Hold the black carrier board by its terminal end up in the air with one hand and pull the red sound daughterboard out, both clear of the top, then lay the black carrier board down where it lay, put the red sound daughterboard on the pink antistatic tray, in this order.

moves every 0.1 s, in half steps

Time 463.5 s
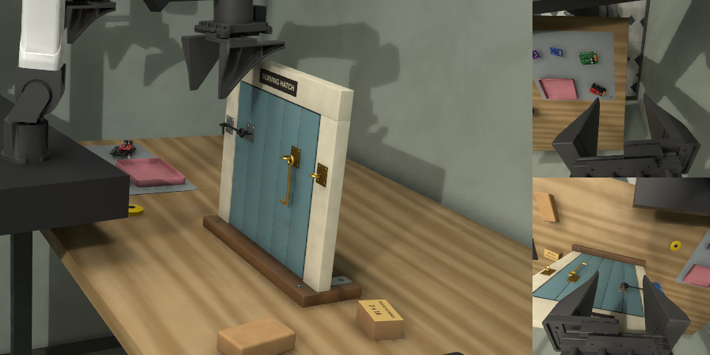C516 R484559545500600499442501581075 L397565684498600499441500581075

hold
R492498505503498499500 L505508499497496501500
R480496514505494499500 L517518499492488505500
R455492529511486497500 L534540497485476510500
R426488549518474494500 L557562499477460514500
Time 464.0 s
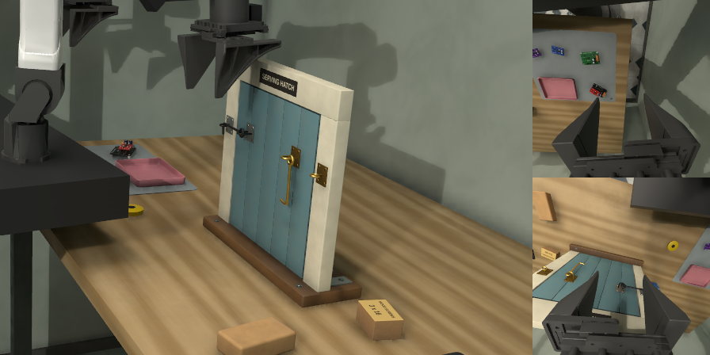C516 R482558547500600502439499580075 L399567683496600495437501577075

R406488567523466493500 L573578500471448517500
R398492579526462492500 L587586499467440520500
R401502590527462493500 L593592498467438520500
R409512599529460494500 L594594499464438520500
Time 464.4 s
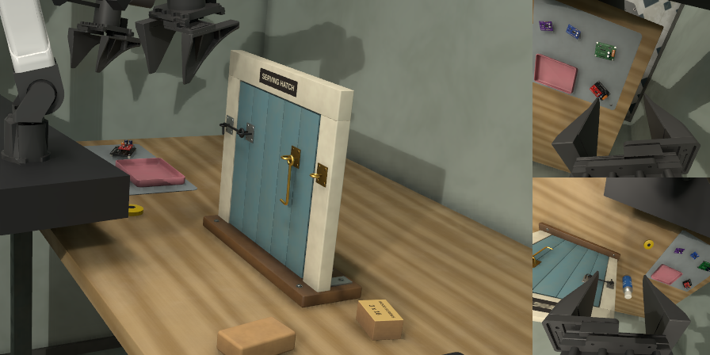C516 R469557558503599514426493567075 L410578683489597478418504557075

R417516606529460494500 L588596497464438520500
R423518608529462494500 L585598498466438521500
R432520613527462493500 L573594495469444521500
R441520616527464493500 L560590494474454517500
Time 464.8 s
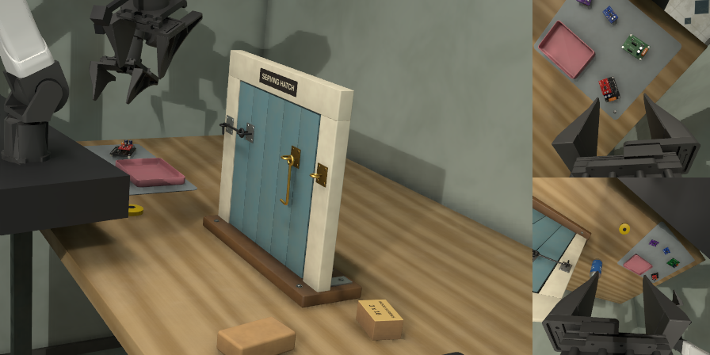C516 R454560578501594533410486542075 L426595682490588453402499520075

R450524622527464493500 L540578492479466511500
R456528623527464493500 L523562493487478506500
R457534626526464495500 L514540497
R458538627525464497500 L510524499497494501500
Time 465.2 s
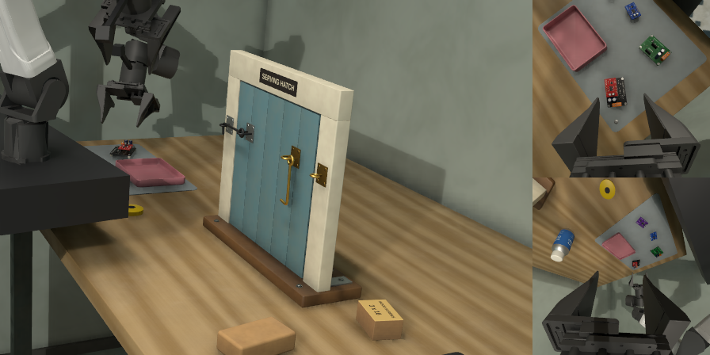C516 R447563599497587549403486519075 L431605680493583444400495505075

R458538627524466496500
R461534622524466496500
R466530603521470496500
R475524576515478498500
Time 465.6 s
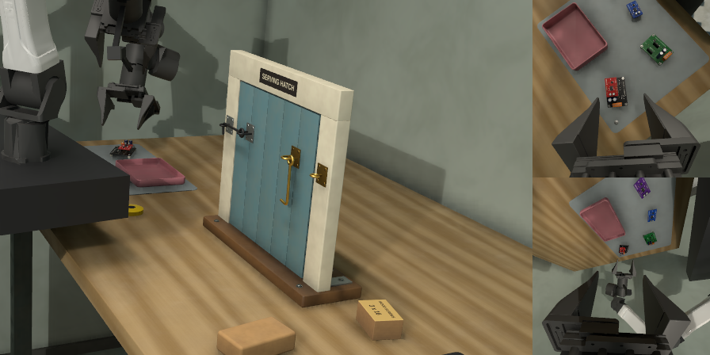C516 R441568620489580559401488498075 L431606680493582444400495505075

R483516548508484498500
R491510527
hold
hold
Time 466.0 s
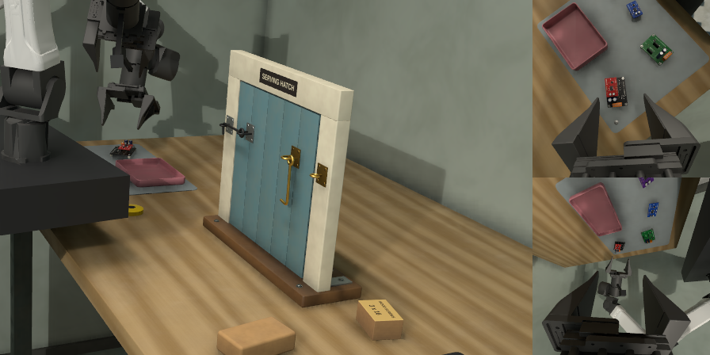C516 R439571625486579560401489492075 L431606680493582444400495505075

hold
L509514505498496499500
L512520507498494499496
L516532508497492498500
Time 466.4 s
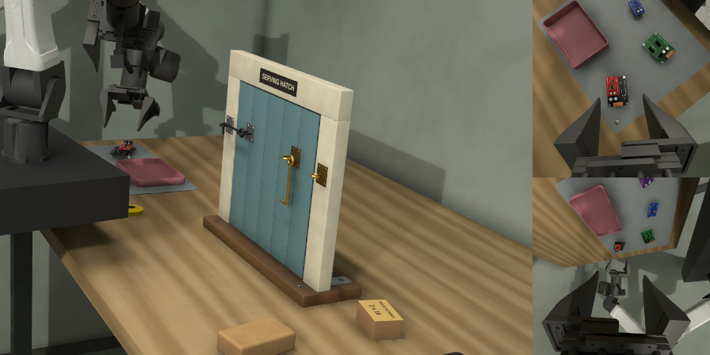C516 R439571625486579560401489492075 L432608680494582444400495503071

L519540507495492497500
L517544506496492495500
L511542505
L507538504
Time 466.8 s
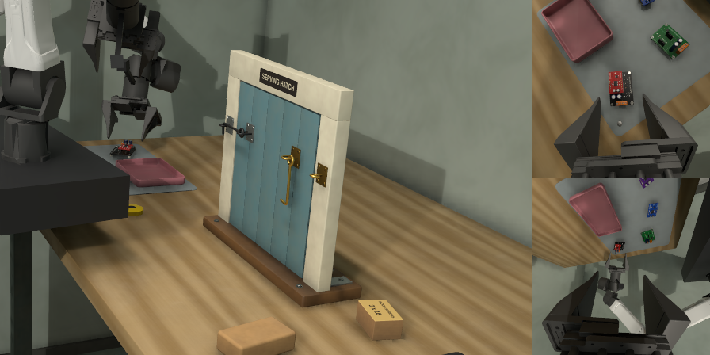C516 R439571625486579560401489492075 L434613681497582442400496501071

L503536502
L502530501497496501500
L502522501
L503514502
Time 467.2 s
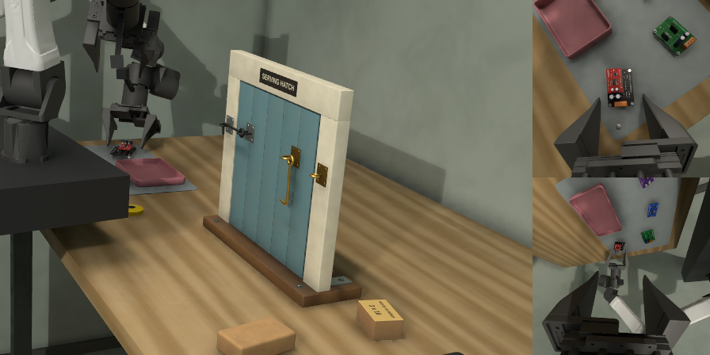C516 R439571625486579560401489492075 L434618681497581442400496500071

hold
L503508502498498499460
L503508502498498499460
L505506503498498499460
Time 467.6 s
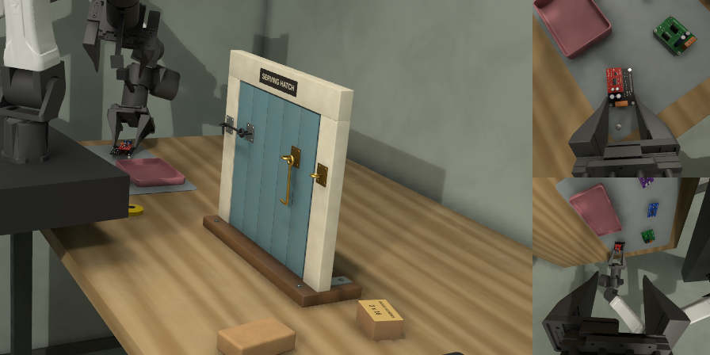C516 R439571625486579560401489492075 L434618681497581442400496500044

L503506502498498499490
L503506502498498499490
L503508502498498499490
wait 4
R499496513507496500500 L503500502
R497498517508492498500 L503488499
R495502516511488497500 L501466494498496499500
